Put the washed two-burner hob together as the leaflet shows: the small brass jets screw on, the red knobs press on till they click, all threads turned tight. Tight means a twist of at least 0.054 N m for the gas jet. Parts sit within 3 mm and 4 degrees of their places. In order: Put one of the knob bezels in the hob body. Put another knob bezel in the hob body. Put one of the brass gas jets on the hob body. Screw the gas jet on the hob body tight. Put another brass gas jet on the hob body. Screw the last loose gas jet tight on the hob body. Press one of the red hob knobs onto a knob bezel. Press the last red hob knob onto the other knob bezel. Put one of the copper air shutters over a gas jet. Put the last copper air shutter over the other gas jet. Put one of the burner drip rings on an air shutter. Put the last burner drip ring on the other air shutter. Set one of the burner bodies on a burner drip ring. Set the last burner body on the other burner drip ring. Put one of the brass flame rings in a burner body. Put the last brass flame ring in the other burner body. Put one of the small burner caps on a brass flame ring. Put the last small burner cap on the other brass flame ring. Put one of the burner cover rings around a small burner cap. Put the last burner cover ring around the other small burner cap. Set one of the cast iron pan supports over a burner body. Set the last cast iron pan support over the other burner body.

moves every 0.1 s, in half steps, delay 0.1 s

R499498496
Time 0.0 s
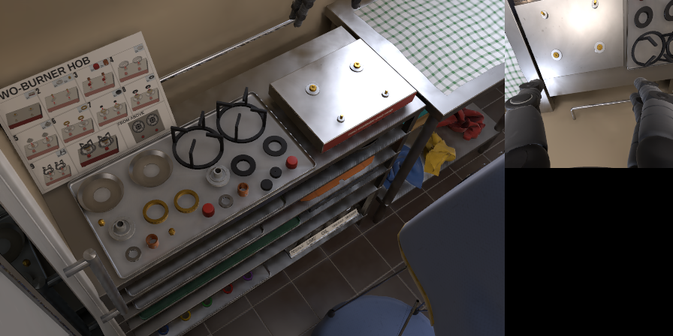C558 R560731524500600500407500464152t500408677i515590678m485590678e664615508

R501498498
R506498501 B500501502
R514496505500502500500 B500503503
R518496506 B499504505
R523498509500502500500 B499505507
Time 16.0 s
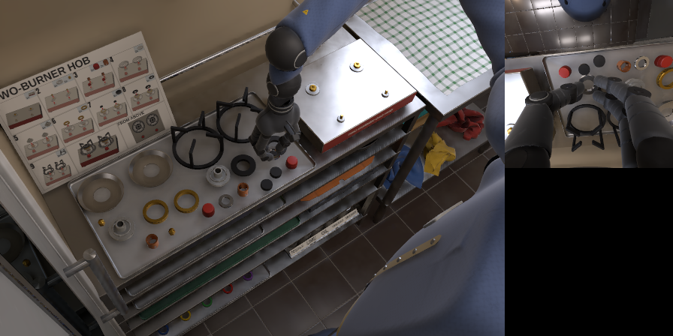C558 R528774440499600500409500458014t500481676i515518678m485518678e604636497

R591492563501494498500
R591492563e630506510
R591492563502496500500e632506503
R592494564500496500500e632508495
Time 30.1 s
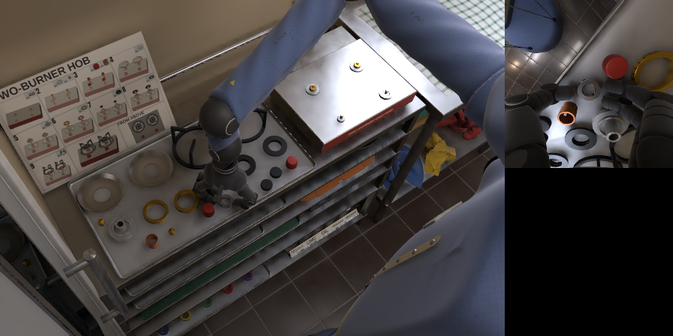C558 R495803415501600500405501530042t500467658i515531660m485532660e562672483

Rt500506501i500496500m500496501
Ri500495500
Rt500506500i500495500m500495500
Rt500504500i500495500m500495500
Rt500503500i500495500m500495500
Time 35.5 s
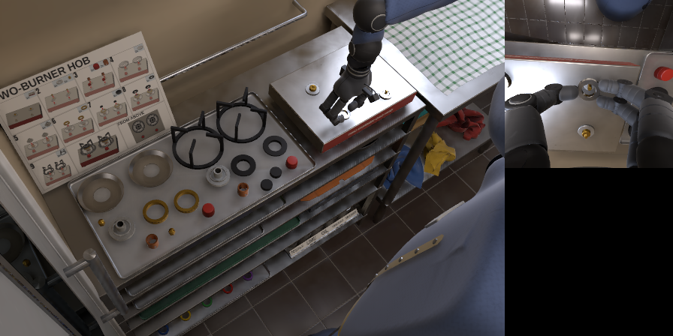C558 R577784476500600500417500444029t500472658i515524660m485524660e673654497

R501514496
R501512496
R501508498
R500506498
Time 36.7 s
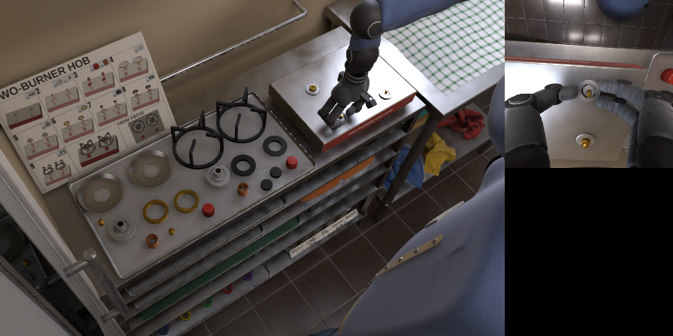C558 R577789476500600500417500444029t500472658i515524660m485523660e672656498

Rt500495501i500505500m500505500
Rt500497500
hold
Ri500502500m500503500
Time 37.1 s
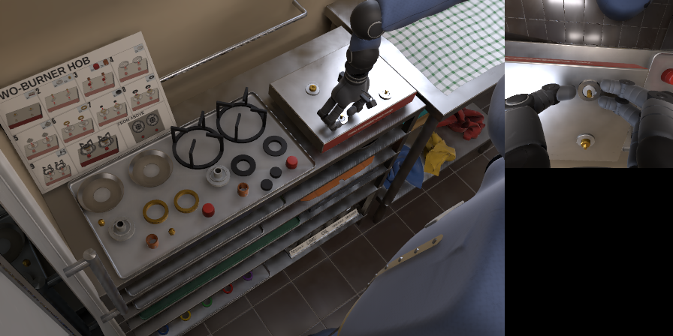C558 R577789476500600500417500444037t500468659i515528660m485527660e672656498

Rm500502500
Rt500501500
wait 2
R499486496
R497476495500498500500t500505500i500496500m500496500
R479468480500492500500i500495500m500495500
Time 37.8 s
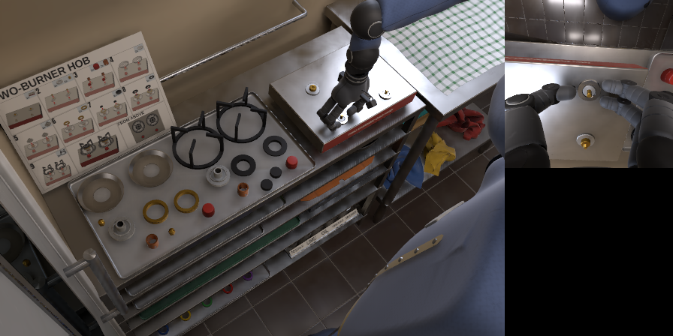C558 R577788476500600500417500444039t500469658i515530660m485530660e672656498

R456466463500484500500e447478511
R430472447500468498500t500503500i500495500m500495500e412474519
R413480437500452498500i500495500m500495500e390478520
R407488430500446500500e382484516
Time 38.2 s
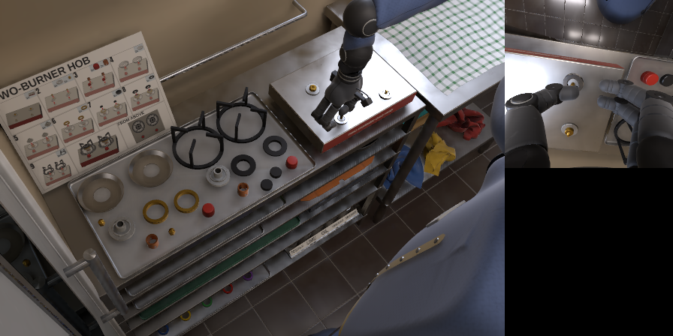C558 R569782470500600500425500434029t500473658i515525660m485525660e661652500

R407490430500446500500t500503500i500497500m500497500
R409492429500446500500t500503500
R409494427500444500500t500499500i500500501m500500501e379496500
R409498429499444502500t500501500i500498500m500498500e381494491
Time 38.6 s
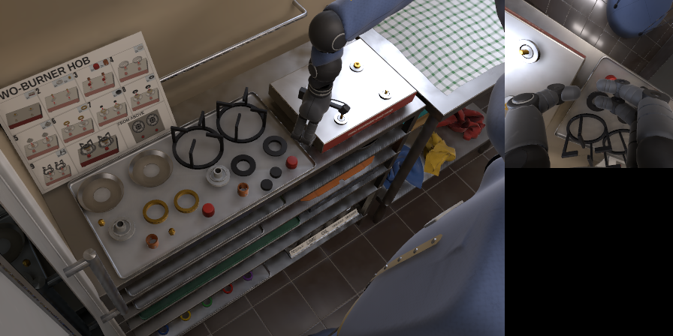C558 R549781456501600500457501410022t500476658i515520660m485520660e634648502

R407500430499444502500t500502500i500499500m500499500
R407500430500446500500t500502500
R407502430500446500500t500502500e379502475
R405502428500446502500i500501500m500501500e384500470
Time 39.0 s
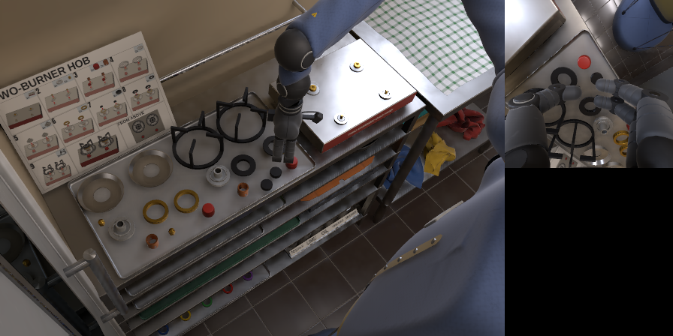C558 R530781442501600500496500400019t500478658i515520660m485520660e606647499

R407504430500446502500e389500465
R409504429500444502500e392502460
R408504432500444502500e395504455
R407506430499446502500e395504449
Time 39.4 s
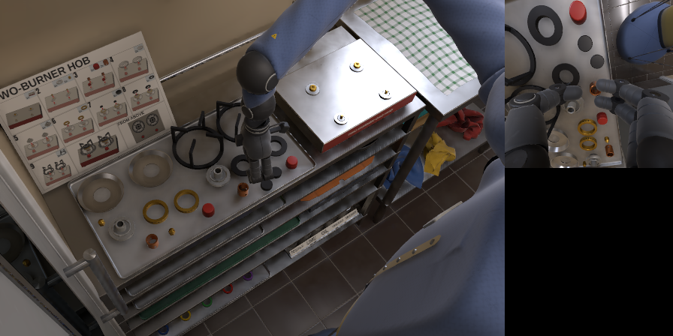C558 R512782429501600500530500405019t500478658i515520660m485520660e580647491

R407510430498446500500
R410510431500446502500
R409512429500446502500
R409512429500446502500e408504434
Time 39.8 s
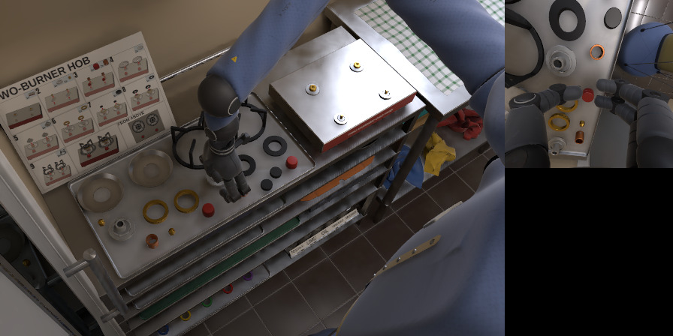C558 R490785414501600500569499428019t500478658i515520660m485520660e558647480

R407514430500444502500
R410518433500444502500
R415522436500446502500
R432526446500446502500e435508435
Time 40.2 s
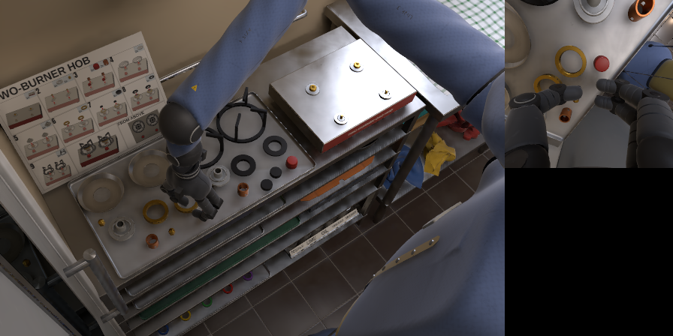C558 R471788400501600500592499461020t500478658i515520660m485520660e538648464

R449528461500448502500
R475526479500460502500
R492520492500476502500
R502510500500488502500
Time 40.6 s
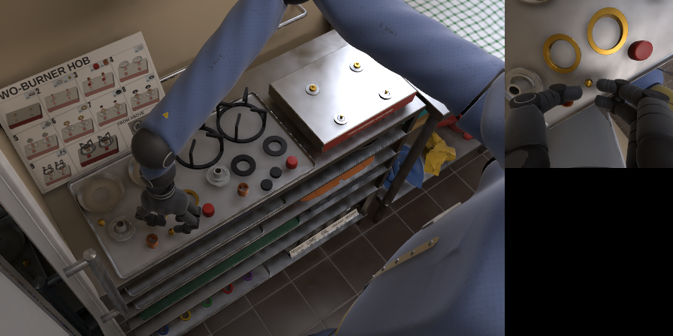C558 R460794391501600500600499493019t500478658i515520660m485520660e527650453

R502502500
hold
hold
R499510496
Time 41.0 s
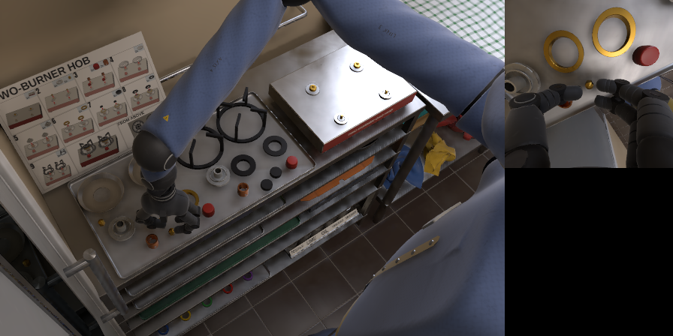C558 R460796391500600500600500501019t500478658i515520660m485520660e527650452

R499524494
R498530492
R499528494
R499522496
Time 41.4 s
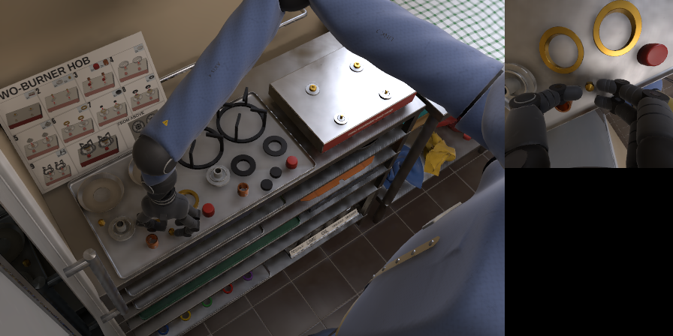C558 R459800391500600500600500501019t500478658i515520660m485520660e526654452

R501518498
R501512498
R501506498
hold
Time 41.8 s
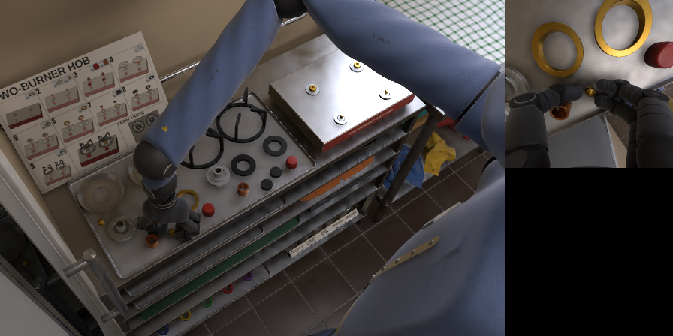C558 R459804391500600500600500501019t500478658i515520660m485520660e525657451

R499500496
hold
hold
Rt500504500i500496500m500496500
Rt500505500i500495500m500495500
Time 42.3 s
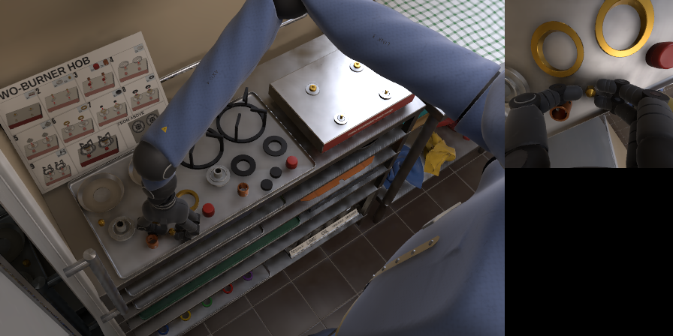C558 R459805391501600500600500501019t500478658i515520660m485520660e525657451

Ri500495500
Rt500503500i500495500m500495500
Rt500503500i500495500m500495500
Rt500503500i500495500m500495500
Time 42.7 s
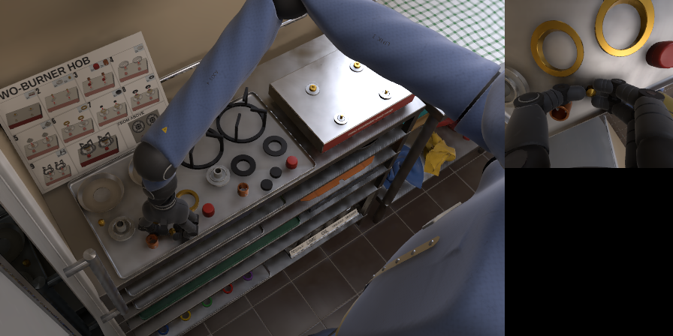C558 R459805390500600500600500501009t500483658i515515660m485514660e525657451

Rt500498500i500501500m500495500
Rm500495500
Rt500500499i500499500m500500499
Rt500504499i500496499m500500499
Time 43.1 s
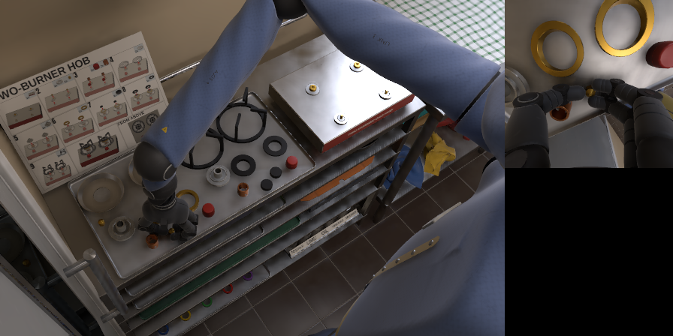C558 R459805391500600500600500501006t500482658i515514660m485509660e525657451

R501498498t500504499i500497499
R501494498
R500488498
R500478498i500498499
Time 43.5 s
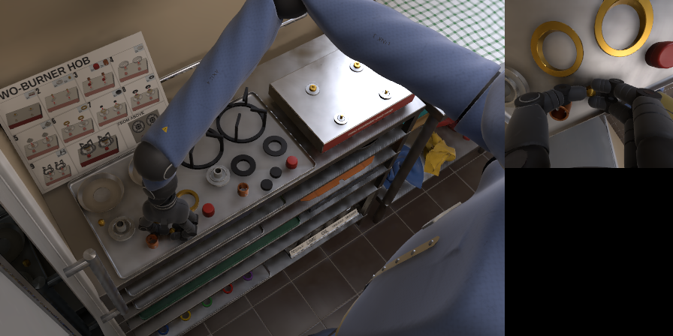C558 R459804391500600500600500501003t500485658i515512660m485510659e525657451

R501472498
R501470496
R499474496
R498482499
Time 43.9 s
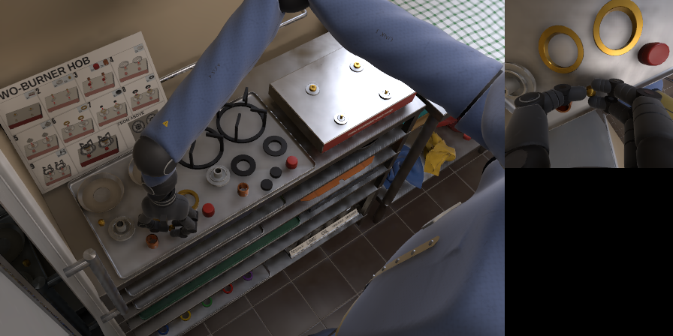C558 R459800391500600500600500501003t500485658i515512660m485510659e526654452

R500492498
hold
hold
R502490501500498500500e502490501
R510480506500496500500
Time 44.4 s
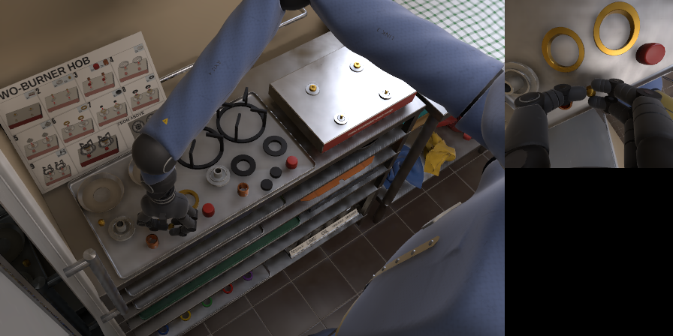C558 R459798391500600500600500501003t500485658i515512660m485510659e526652452

R524468521500492500500
R542464537500488500500
R560464560500486500500
R573468571500484500500
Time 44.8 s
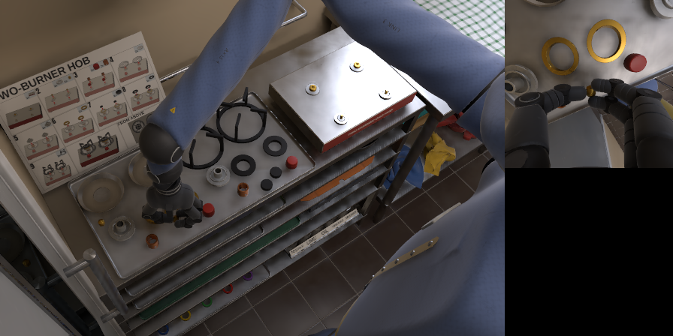C558 R464792395500600500600500506003t500485658i515512660m485510659e531646457

R576470578500484500500e577460564
R578476576500486498500e576464558
R578480576500486498500e579470557
R578482576500484498500e583474554
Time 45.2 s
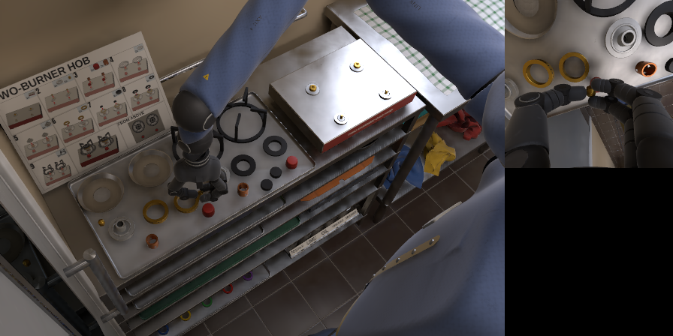C558 R478787409499600500599501516003t500485658i515512660m485510659e547638470

R578482578500484498500e586474551
R578484578500486498500
R578486578502486500500
R578488578502486500500
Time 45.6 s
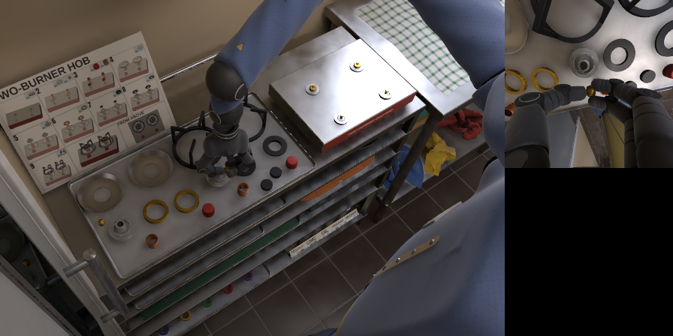C558 R496783428499600499596501528003t500485658i515512660m485510659e565632481

R578488578501486498500i500497499m500499500e594480539
R578486578500486498500t500502499e594478533
R578488576500484498500
R578488578502484500500t500503499i500497499m500499499
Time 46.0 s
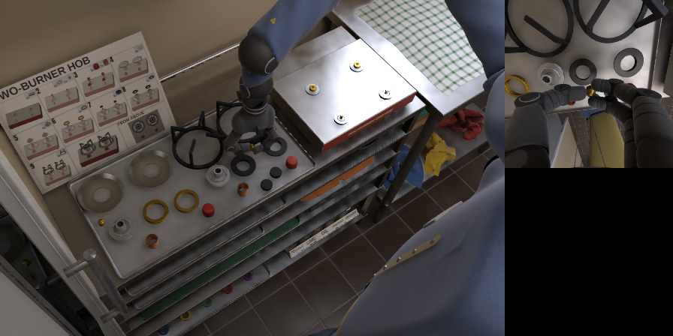C558 R513781445500600500592501538003t500485658i515512660m485509659e585627489

R578492578502486500500e599492526
R578490578502486500500i500496499m500498499e600490521
R578492578500486498500t500503499e599492518
R579490580501486498500i500496498e600496515
